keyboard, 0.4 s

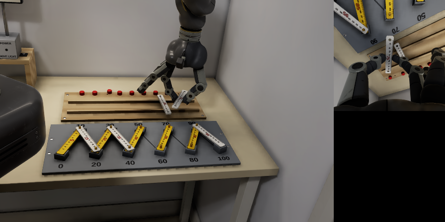R 85 453 876, -2 100 1, -95 -2 31, 15, tips 0 -21 176, 30 113 166, 0 17 178, -30 112 167. Camera 520, 5 50 86, 100 -10 0

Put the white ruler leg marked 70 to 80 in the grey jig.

> r5 s42 e33 x14 index 0 -2 1 ring 0 1 -1
